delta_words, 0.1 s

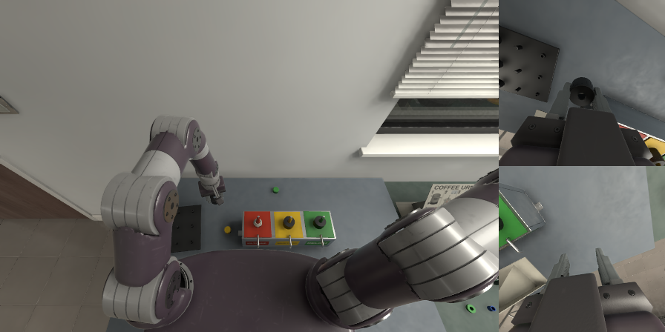R 438 753 163, 1 100 1, 96 0 -28, 52. L -145 822 411, -1 100 0, 96 1 28, 42. Base. Head 0 55. Camera 1736, 0 82 57, 100 0 0

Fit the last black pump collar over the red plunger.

R right 0 tipaway 0 L right 38 up 26 near 25 ccw 8 close 5 B500500500 E501500
